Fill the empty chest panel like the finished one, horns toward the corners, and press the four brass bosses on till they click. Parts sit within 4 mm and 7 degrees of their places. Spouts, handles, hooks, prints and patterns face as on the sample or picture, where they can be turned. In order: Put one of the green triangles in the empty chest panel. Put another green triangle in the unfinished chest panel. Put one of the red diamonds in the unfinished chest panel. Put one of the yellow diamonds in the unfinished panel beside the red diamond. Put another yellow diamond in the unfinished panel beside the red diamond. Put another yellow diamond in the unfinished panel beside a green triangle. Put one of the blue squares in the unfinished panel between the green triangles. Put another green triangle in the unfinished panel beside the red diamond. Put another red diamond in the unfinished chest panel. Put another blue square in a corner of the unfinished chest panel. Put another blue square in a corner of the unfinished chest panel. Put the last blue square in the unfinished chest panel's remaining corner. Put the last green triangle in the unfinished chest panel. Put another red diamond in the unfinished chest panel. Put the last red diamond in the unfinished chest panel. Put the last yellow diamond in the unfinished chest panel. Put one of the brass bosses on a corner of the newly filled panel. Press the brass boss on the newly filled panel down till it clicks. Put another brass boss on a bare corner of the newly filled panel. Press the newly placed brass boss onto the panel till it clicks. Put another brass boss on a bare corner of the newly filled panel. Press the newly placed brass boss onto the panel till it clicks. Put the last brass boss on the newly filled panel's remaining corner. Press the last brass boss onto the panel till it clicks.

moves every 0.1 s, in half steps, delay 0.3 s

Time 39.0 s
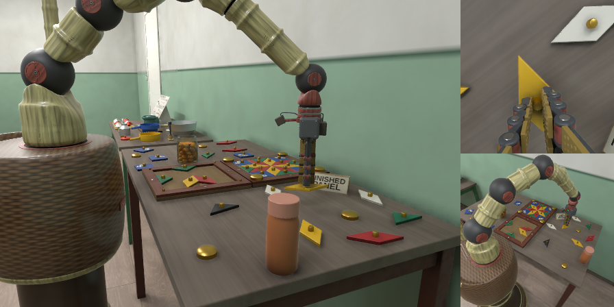C513 R554563476501600500522500598012e469430476

R413494570501506502500
R411496569501506502500
R410496567501504502500
R413496567501504502500
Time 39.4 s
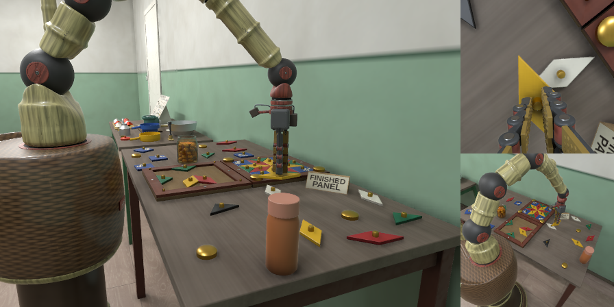C513 R536561492501600500526500597012e459420484

R413496567501506502500
R413498567501506502500
R413498567501504502500
R413498567501504502500
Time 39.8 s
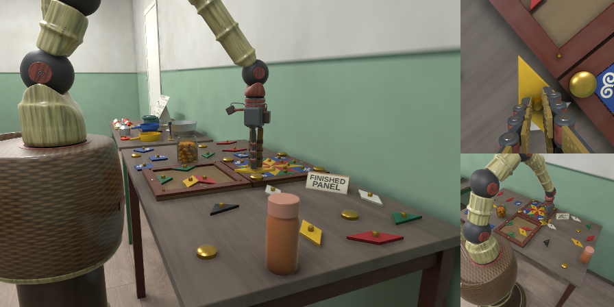C513 R518561507501600500529500596012e449413491

R413500567501506502500
R414508566501506502500
R419516562
R434532549501502502500
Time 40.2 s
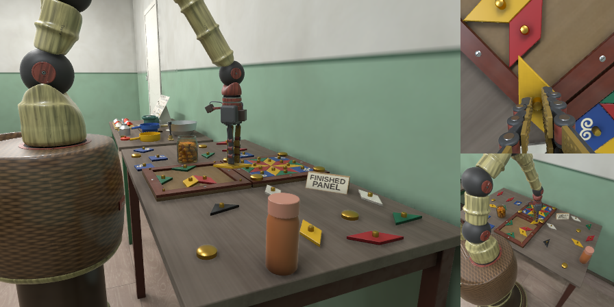C513 R498562524501600499533500594012e440409499

R454540535503504500500
R476538518
R490528504
R499512498
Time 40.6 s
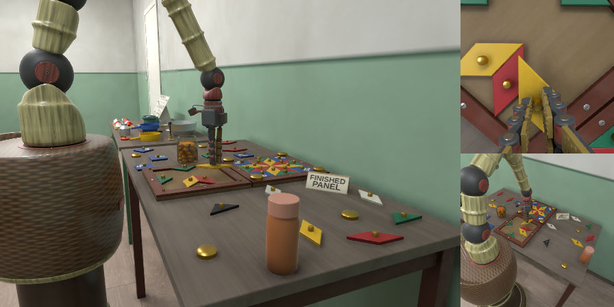C513 R487568533501600499535500594012e437410506

hold
hold
hold
R499500498500498500500
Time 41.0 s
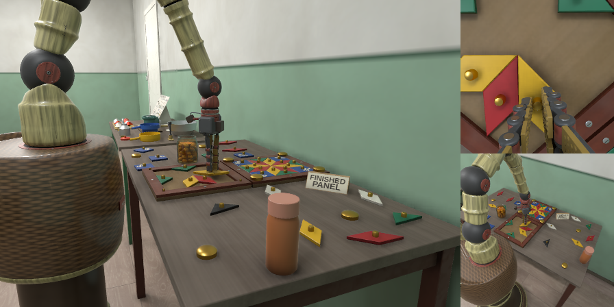C513 R486572534501600500536499593012e438413508

R499504498500496500500
R499508498500496500500
R497510497
R497510497
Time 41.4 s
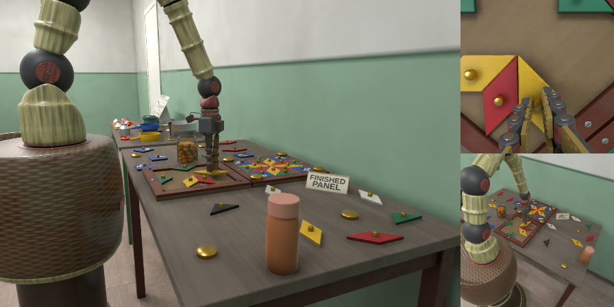C513 R486573534500600500535500594012e439413508

R497508497500500500510
R497504497
hold
hold
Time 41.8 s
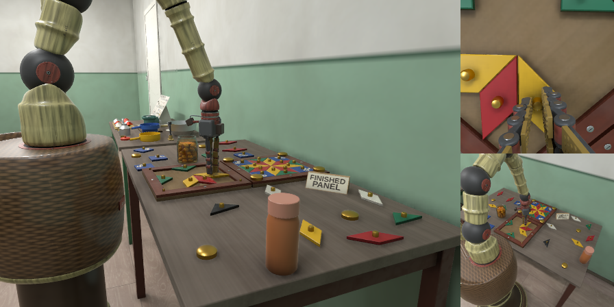C513 R486575534500600500534500594012e440415509

hold
hold
R499494498
R499482498
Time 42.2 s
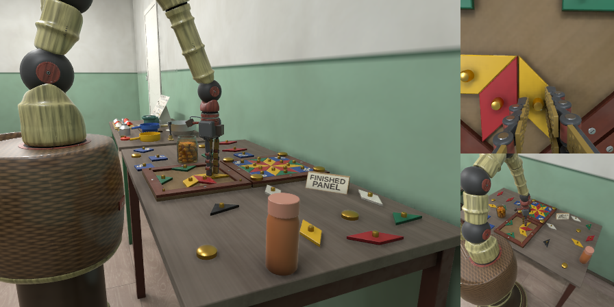C513 R486576534500600500534500594022e440415509

R500468494500500500514
R510450481
R521442460500498500500
R540448436
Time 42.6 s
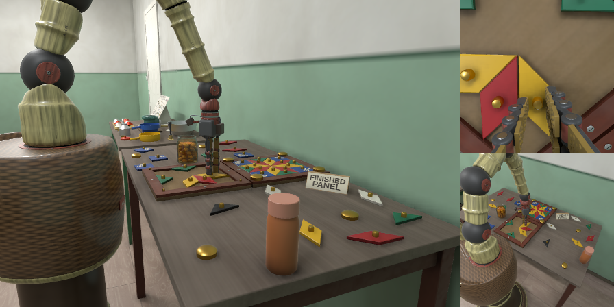C513 R486573534500600500534500594022e439413508

R550464417500496500500
R558482408
R558490408500496500500
R556496406
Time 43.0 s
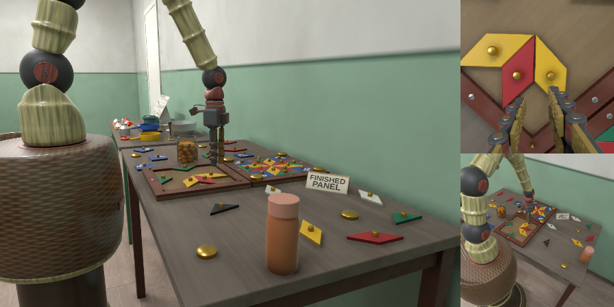C513 R493563522501600501532499595036e437408499

R556496406499496498500
R556498406
R556498406497496500500
R558498405497496500500
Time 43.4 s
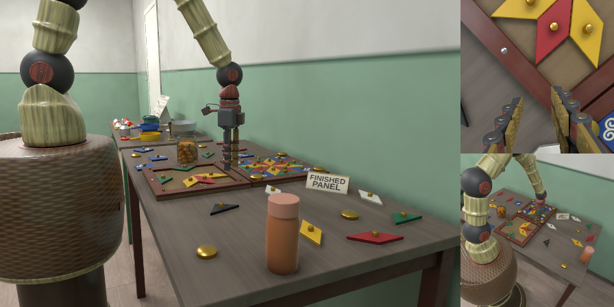C513 R506562502500600501530499595036e443409489

R558498405499496498500
R558498405497496497500
R556498406499496498500
R556498406499496498500
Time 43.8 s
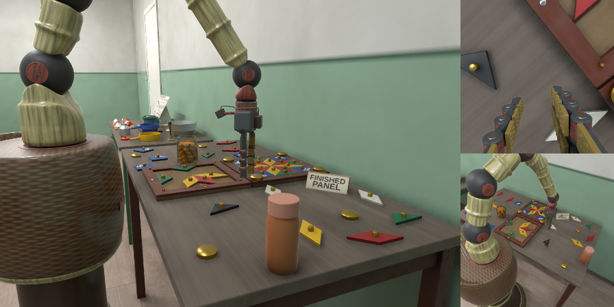C513 R518562483500600501527499596036e450413479

R559496406
R558496408497496500500
R556498406497496500500
R558500408499496498500
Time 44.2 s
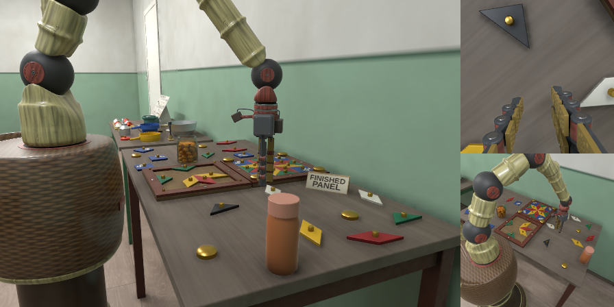C513 R530562463500600501525499597036e456418469

R556504409
R555512410499496498500
R550524417
R539538438
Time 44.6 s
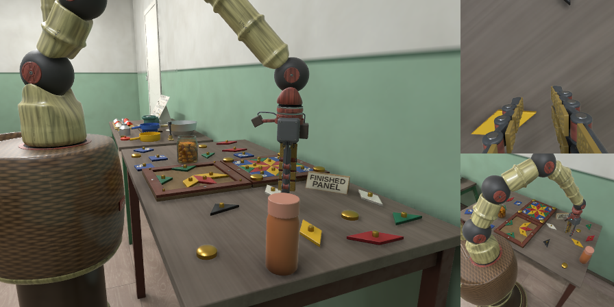C513 R543563441500600501522500598036e463426459

R526546459499498498500
R510540481
R502526496
R497510503
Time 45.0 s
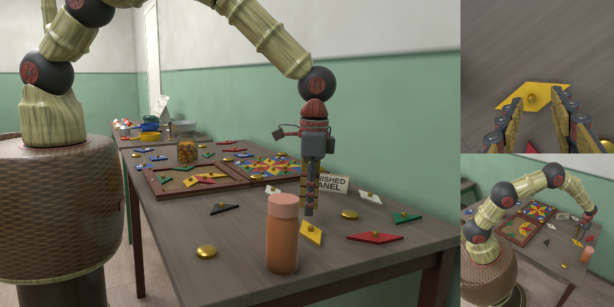C513 R551571429499600501521500598036e470437451

hold
hold
hold
hold
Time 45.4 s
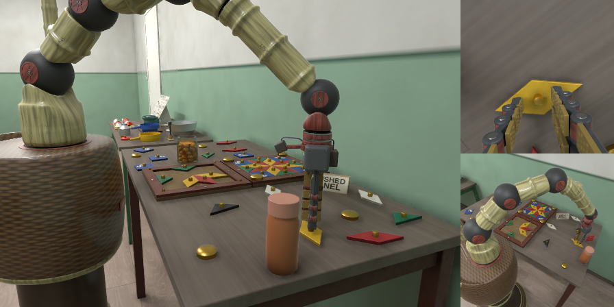C513 R551575428500600500520500598036e471440450

hold
R498496504
R497496505
Re511500501
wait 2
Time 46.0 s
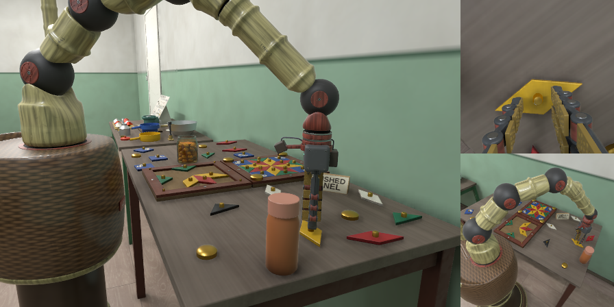C513 R551575428500600500520500598036e471440451

hold
R497504500
R496512498500500500482
R494516500
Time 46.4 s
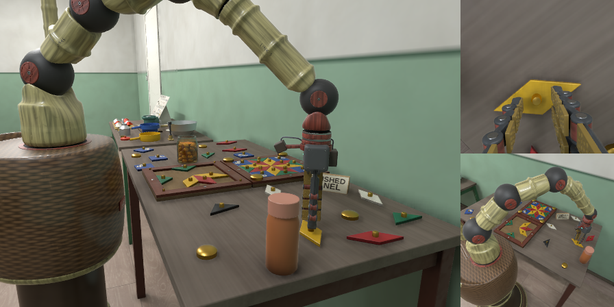C513 R551575429500600500520500598036e471439450

R498510501
R498504501
hold
hold
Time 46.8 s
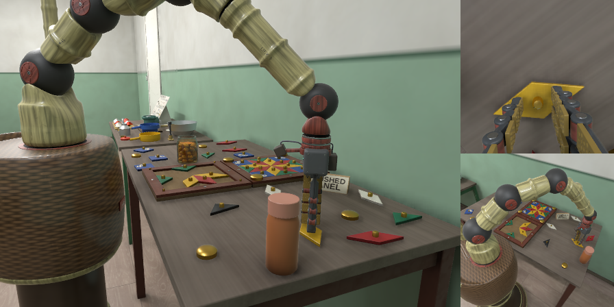C513 R551578428500600500520500598036e472441450

R497496503499500498470
hold
hold
R498496501
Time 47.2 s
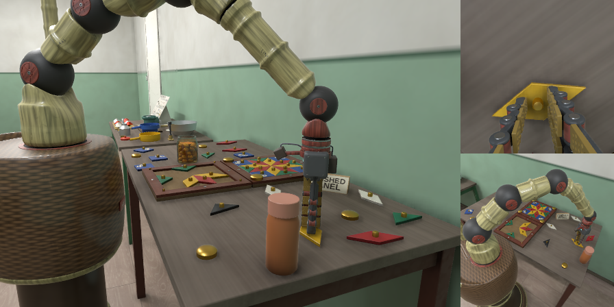C513 R551579428500600500520500598013e472441450

R498494501
R498482501
R497464503
R491438511
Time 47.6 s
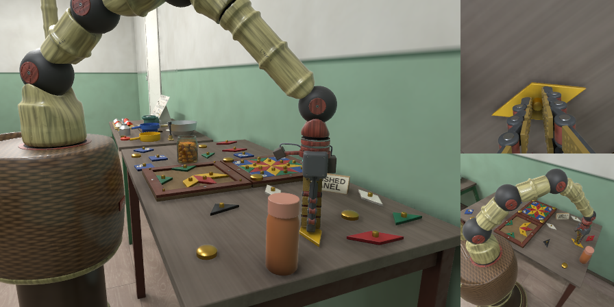C513 R551578428501600499520500598012e472441450

R480422525
R464424550
R449440573501502502500
R440462586
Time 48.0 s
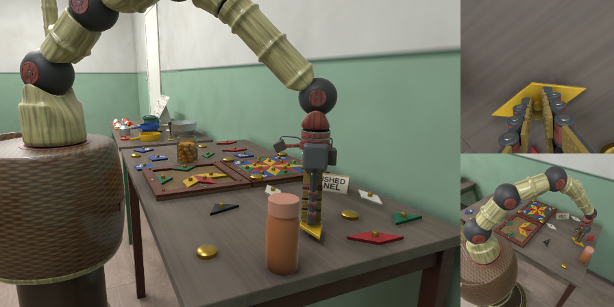C513 R550570429501600499520500598012e468433452

R437478592
R435490593501502502500
R435496593
R434498592501502502500
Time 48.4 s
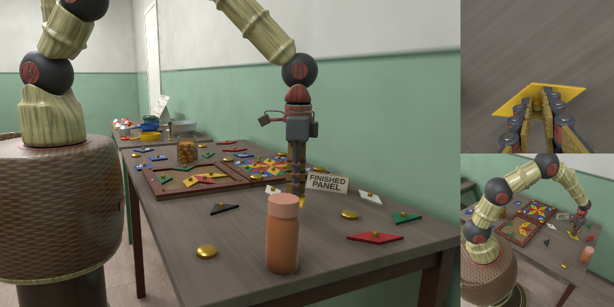C513 R538559447501600499521500598012e459420461

R432498593
R434496592501502502500
R434496592
R434496592501502502500
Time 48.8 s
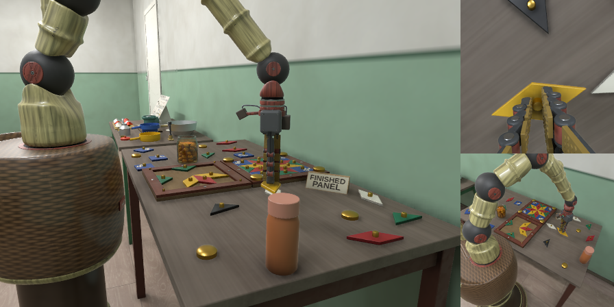C513 R527559464501600499522500597012e452413471

R434498592
R434498592501502502500
R435498590
R435498590503502500500
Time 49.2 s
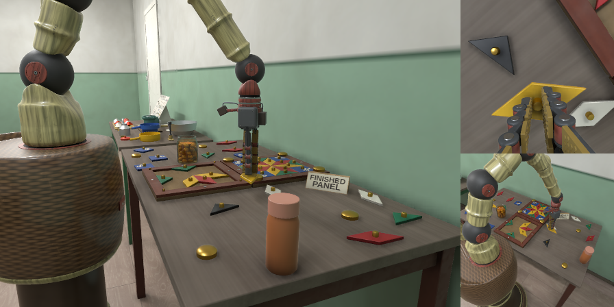C513 R512559487501600499524501597012e445409481

R435498590
R435496590503502500500
R435496590
R435496590501502502500
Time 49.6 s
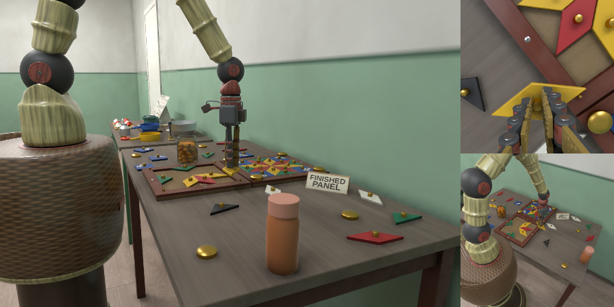C513 R499559506501600499525500597012e438406491

R435498590
R435498590
R435502590503502500500
R437512589
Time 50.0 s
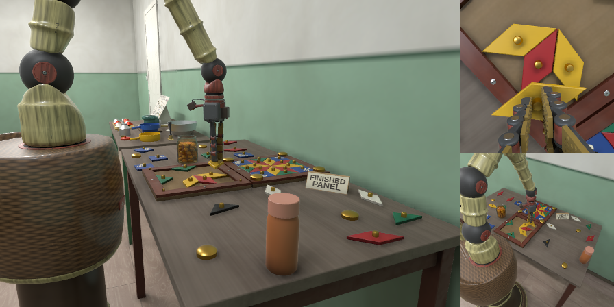C513 R486559526501600499526501597012e431404501

R440524584
R454538566503502503500
R470548545
R484544522
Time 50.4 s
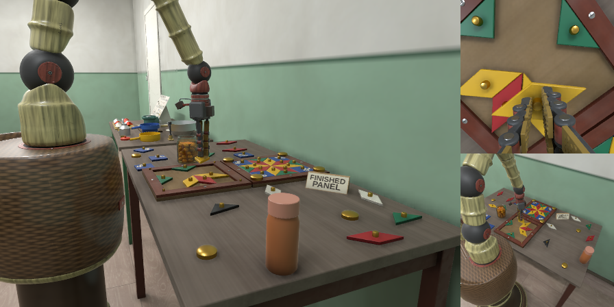C513 R473562545501600499527501596012e426405511

R494530505
R499512498
R499502498502500499500
hold
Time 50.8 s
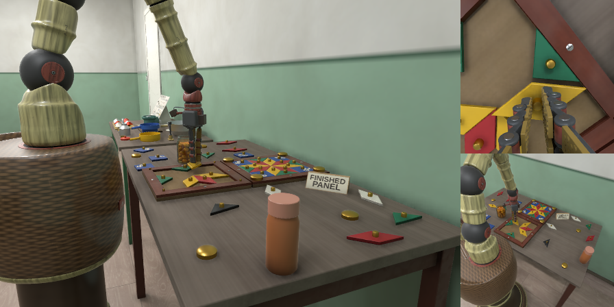C513 R469571551500600500528500596012e429411518

hold
hold
hold
R500496494
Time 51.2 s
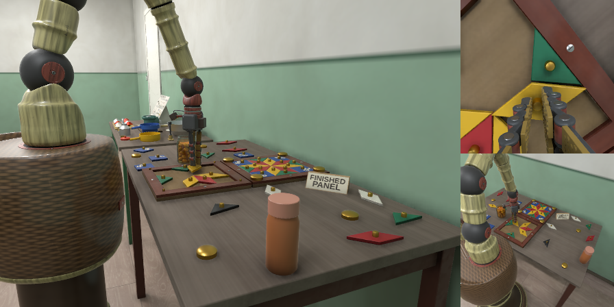C513 R469572551500600500528500596012e429411518

R499496493
hold
hold
hold
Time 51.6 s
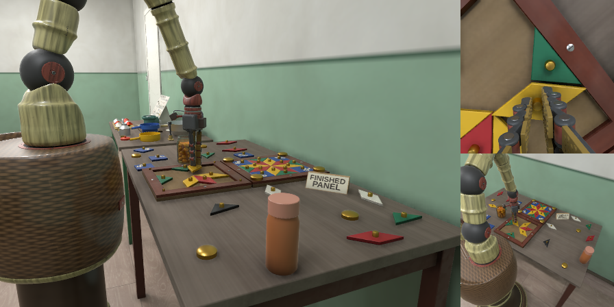C513 R469572551500600500528500596012e429411518

R499502498500498500500
R497506497500496500500
R497508497
R499510498
R499510498
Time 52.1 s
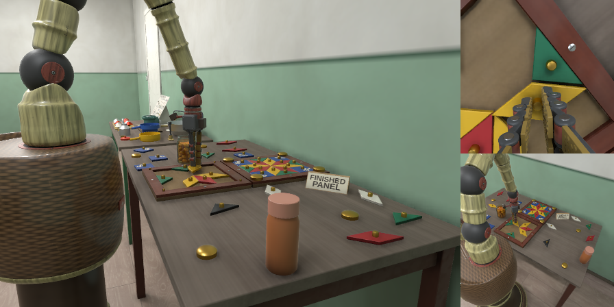C513 R469573551500600500526500596012e430412518

R497510497502500499510
hold
hold
hold
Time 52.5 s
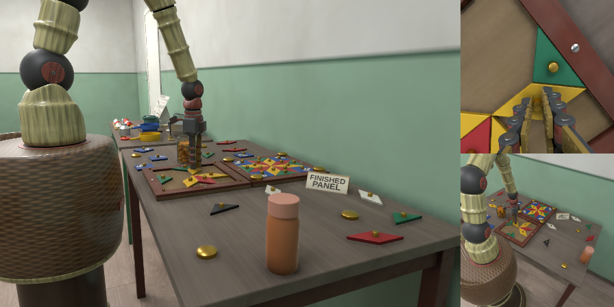C513 R469576551500600501526499597012e431414519

hold
hold
R499494498
R499484498
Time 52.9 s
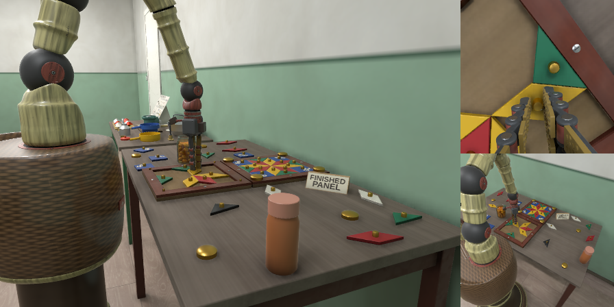C513 R469576551500600501526499597022e431414519

R494470500500498500514
R474454509500490500500
R447448522500480500500
R420458533500472500500
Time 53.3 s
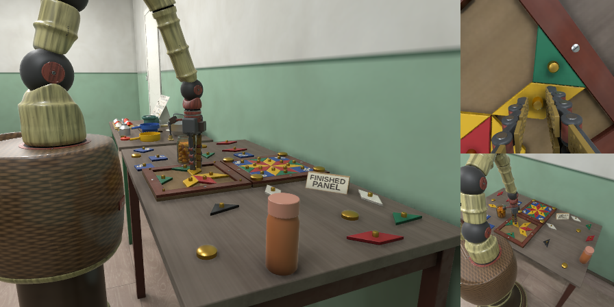C513 R468572551500600501525499597029e430412518

R404474538500466500500
R396488542498462501500
R395494543498462501500
R395498543500462503500
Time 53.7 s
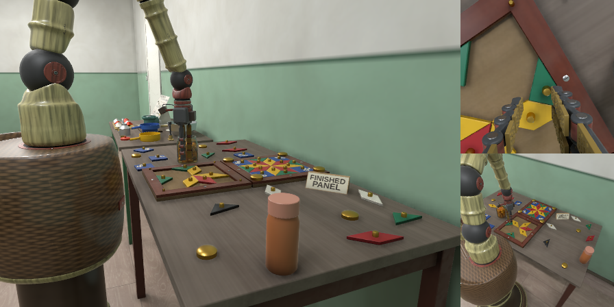C513 R454565557501600501507499600036e418405518

R395500543501462502500
R396508542501462502500
R401516541501464502500
R418528534501470502500
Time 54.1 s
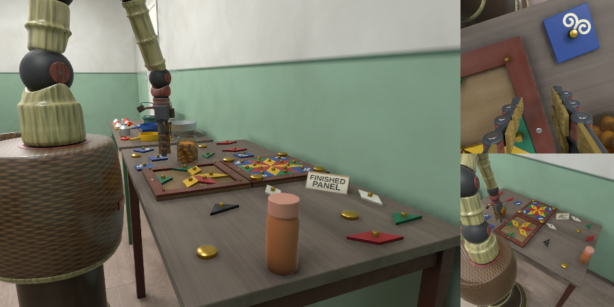C513 R433565567501600500480500598036e406404523

R440536523503478503500
R467536510501488504500
R487528503
R497514500
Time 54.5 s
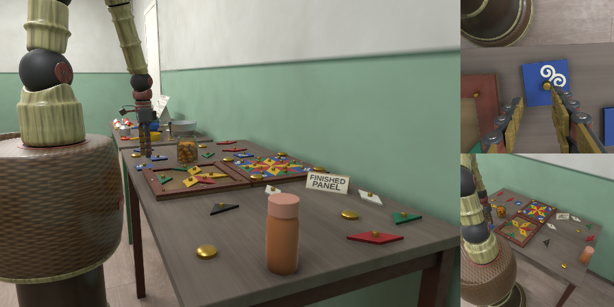C513 R416571575501600500459501591036e399408531

hold
hold
hold
R497508500
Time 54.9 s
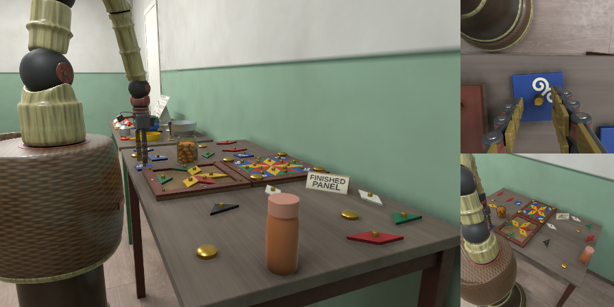C513 R415575576500600500458500591036e400410534

R497516500500500500481
R499518498
R499512498
hold
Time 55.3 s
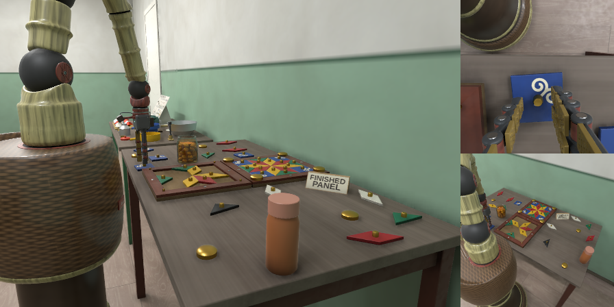C513 R414577576500600500458500591036e400412536

R497500497
hold
R499498498502500499483
hold
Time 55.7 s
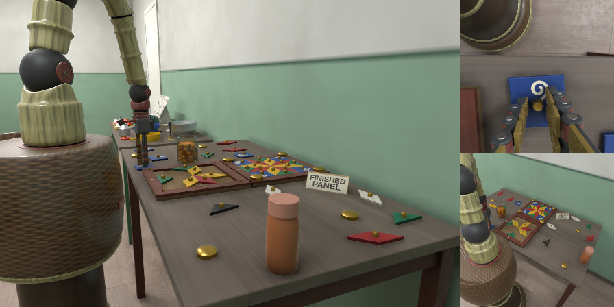C513 R414579576500600500458500591017e400413537

R499496498
hold
R499494498
R497484497
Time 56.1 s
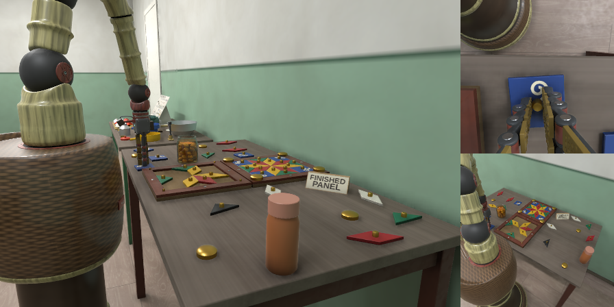C513 R415579576500600501458499591013e400413537

R499470496
R506450489
R517436477
R536438456498502501500
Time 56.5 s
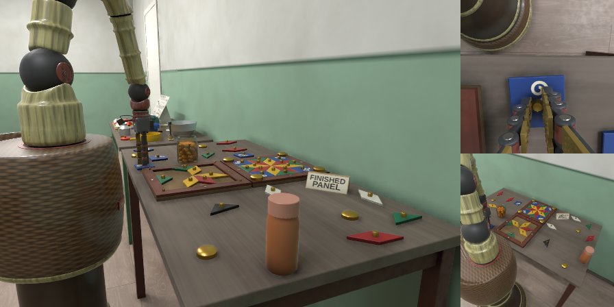C513 R415575576500600501458499591013e400411535

R553454436497506500500
R565474425499506498500
R568490423499506498500
R567502421499506498500
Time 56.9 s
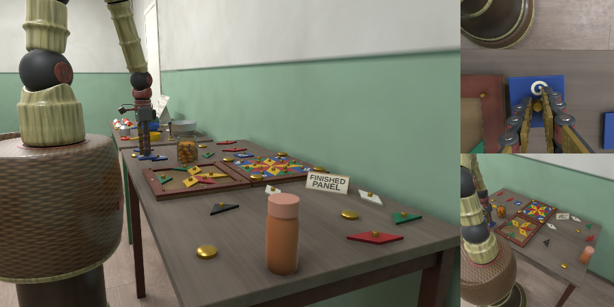C513 R422565568500600501459499591013e401403523

R562512425499506498500
R550524438
R536534456497502497500
R517534477497502497500
